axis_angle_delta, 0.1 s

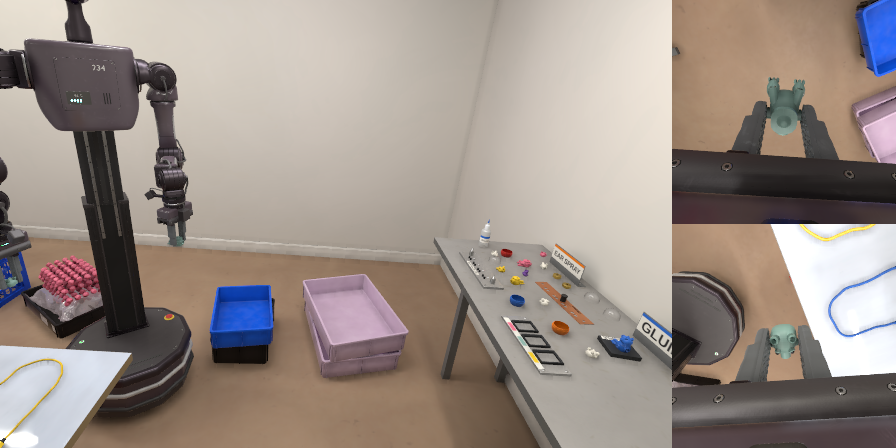R 531 -261 141, 0 0 -100, 61 -79 0, 26. L 440 160 131, 0 0 -100, -59 81 0, 32. Base. Camera 1629 -77 690, -74 55 -38, 57 82 8

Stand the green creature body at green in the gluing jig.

right position: -0.1 0.0 0.1; rotation: -0.93 -0.34 0.12 0.1; gripper: 1.9
left position: -0.1 0.0 0.0; rotation: -0.91 -0.42 0.04 0.1; gripper: 2.5
base: 2.1 -1.4 0.0
